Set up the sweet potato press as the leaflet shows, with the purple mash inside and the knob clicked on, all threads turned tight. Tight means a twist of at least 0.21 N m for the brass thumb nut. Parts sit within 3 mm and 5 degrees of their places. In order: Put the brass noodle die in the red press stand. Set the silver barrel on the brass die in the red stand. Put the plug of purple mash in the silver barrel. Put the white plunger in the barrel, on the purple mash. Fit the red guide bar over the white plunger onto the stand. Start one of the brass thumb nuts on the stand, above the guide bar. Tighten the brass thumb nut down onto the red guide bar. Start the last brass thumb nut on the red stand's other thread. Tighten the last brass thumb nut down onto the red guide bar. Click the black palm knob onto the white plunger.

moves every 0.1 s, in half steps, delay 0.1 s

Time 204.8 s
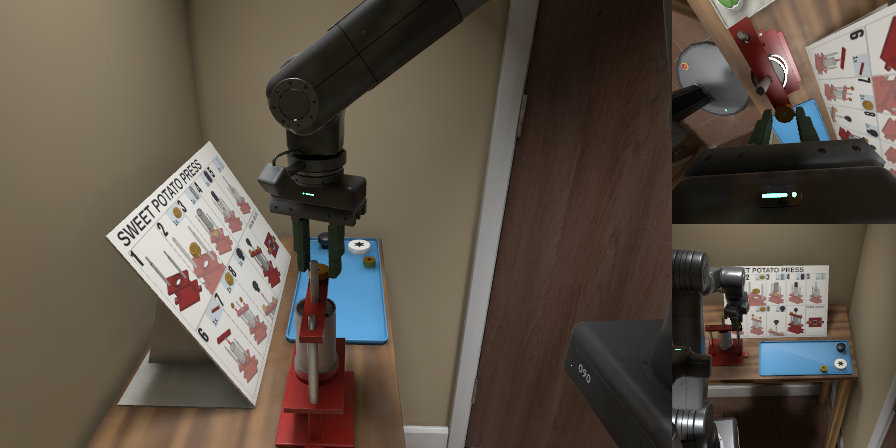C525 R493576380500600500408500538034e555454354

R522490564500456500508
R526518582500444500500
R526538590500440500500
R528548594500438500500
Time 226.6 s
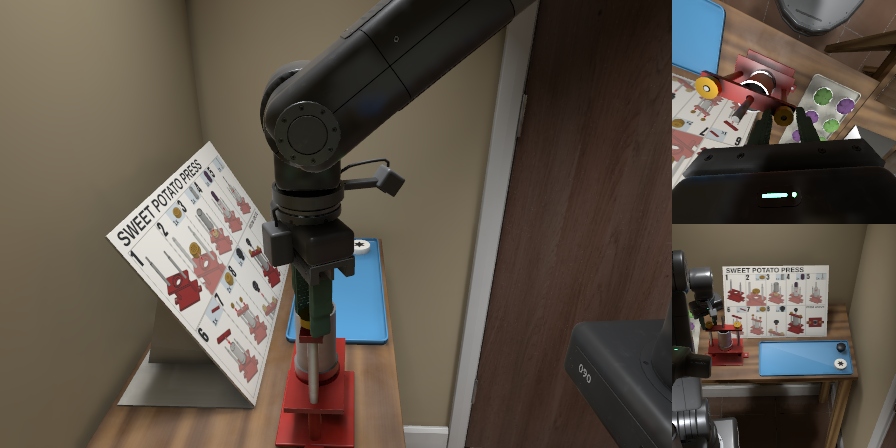C525 R492577353500600500553500415034e556453342

R503500501500378500500
R503498501500378500500
R502498499500378500500
R502498499500380500500
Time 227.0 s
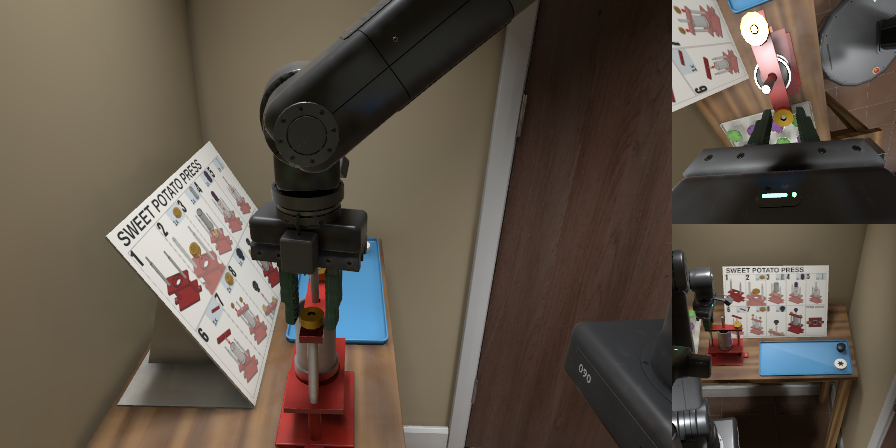C525 R492578353500600500597500477034e556453342

R502500499500380500500
R503498501500382500500
R503498501500394500500
R502498499498414501494
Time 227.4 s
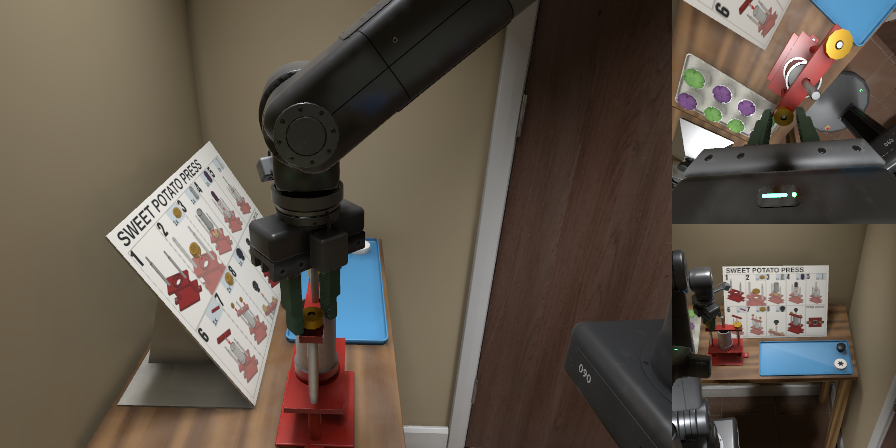C525 R492577353501600500574499568034e556453342

R502500499498450501500
R502500499501482502500
hold
R502498499500500500494
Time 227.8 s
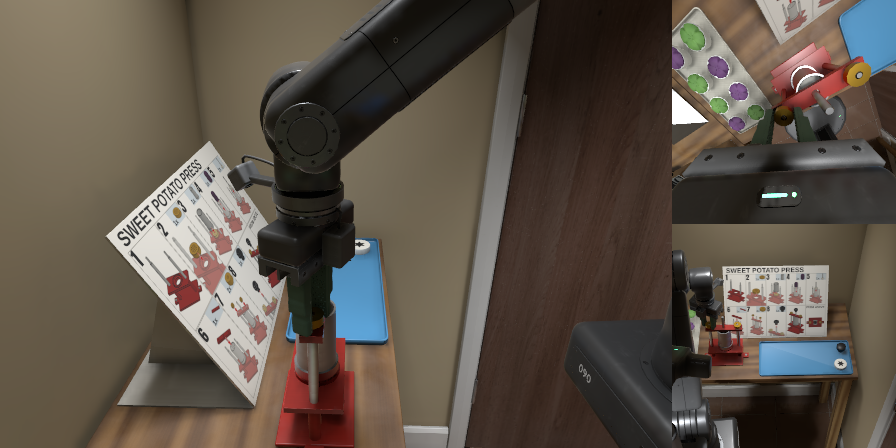C525 R492578353500600500549500587028e556453342

hold
R503498501500500500494
hold
R503498501500506500500
R503498501500534500500
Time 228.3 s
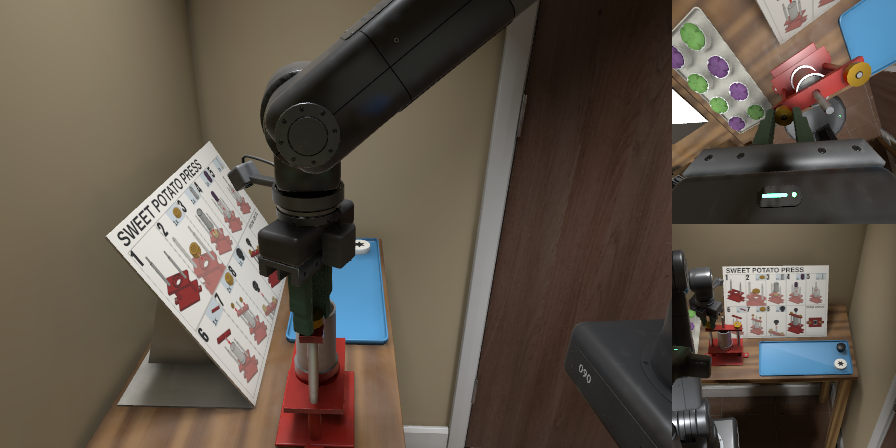C525 R492578353500600500549500587025e556453342

R503498501500566500500
R503498501500594500500
R503498501500612500500
R503498501500620500500
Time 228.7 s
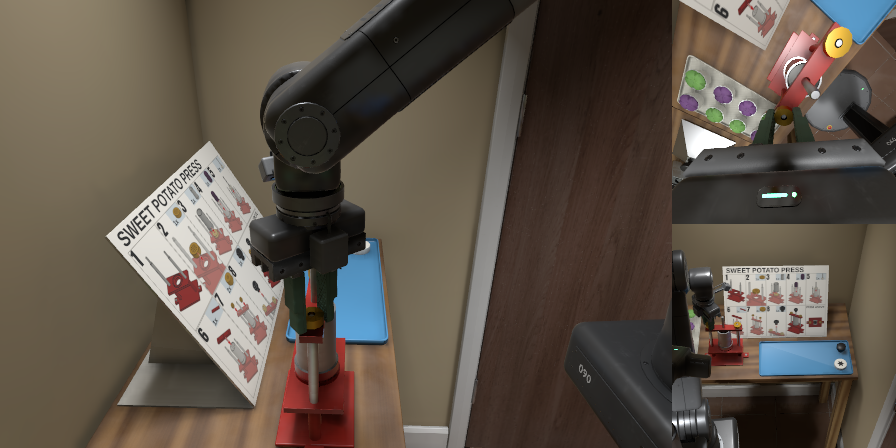C525 R492578353500600500587500550025e556453342

R503498501500622500500
R503498501500622500500
R503498501500622500500
R503498501500622500500
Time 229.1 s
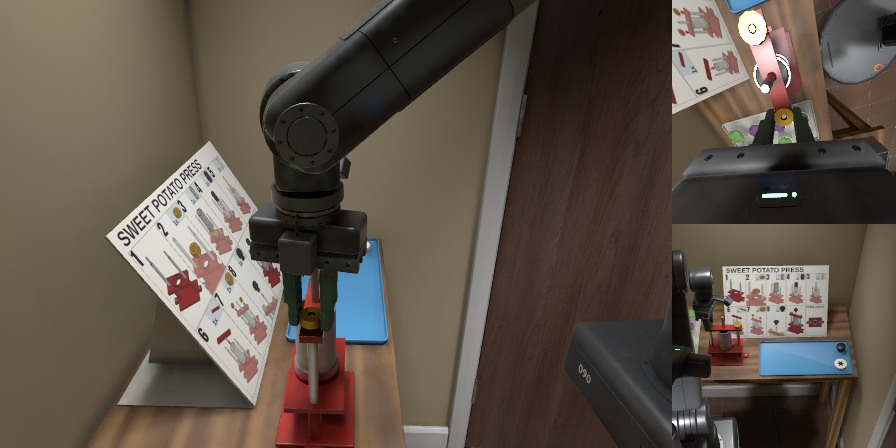C525 R492578353500600500593500464025e556453342

R504498501500622500500
R504498501500622500500
R504498501500622500500
R504498501500622500500
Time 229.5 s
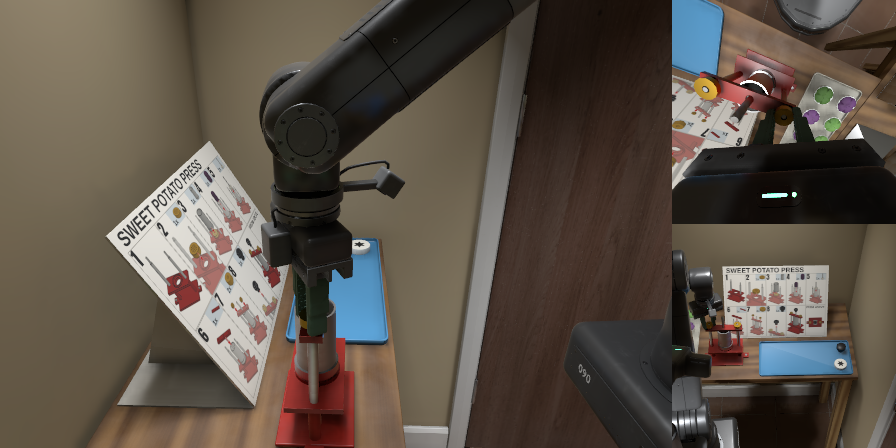C525 R492578353500600500531500405025e556453342

R504498501500622500500
R504498501500622500500
R504498501500622500500
R504498499500622500500
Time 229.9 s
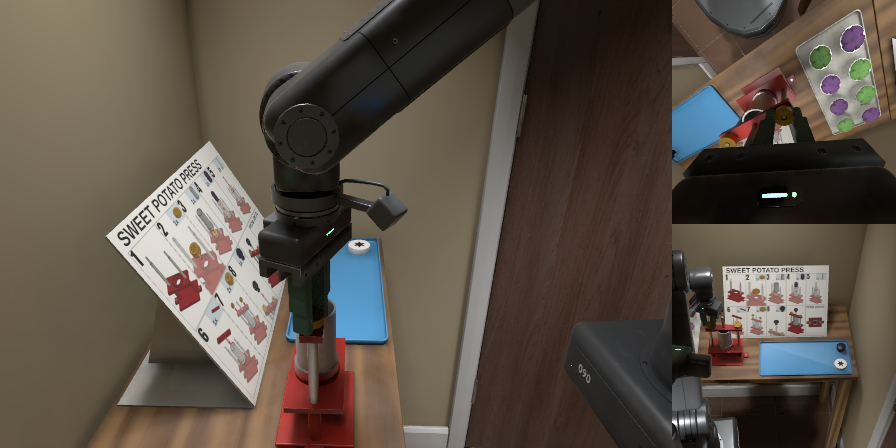C525 R492578353500600500445500416025e556453342

R504498499500622500500
R504498499500622500500
R504498499500622500500
R504498499500622500500
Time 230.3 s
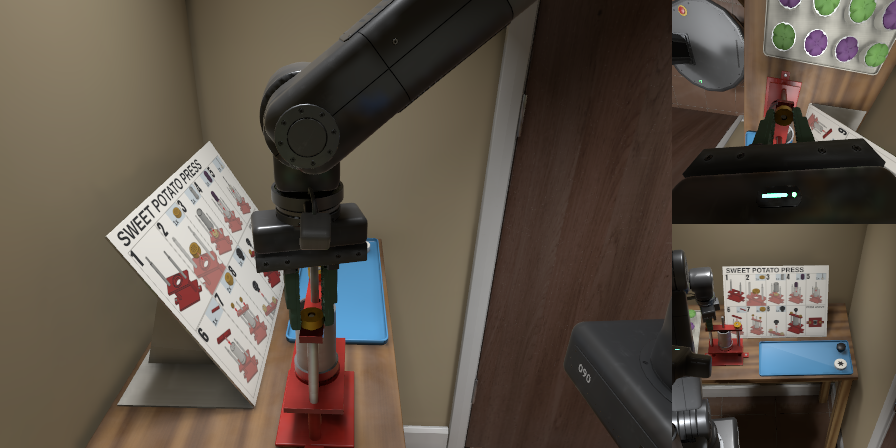C525 R492578354500600500400500490025e556453342

R504498499500620500500
R504498499500620500500
R502498499500620500500
R502498499500606500500
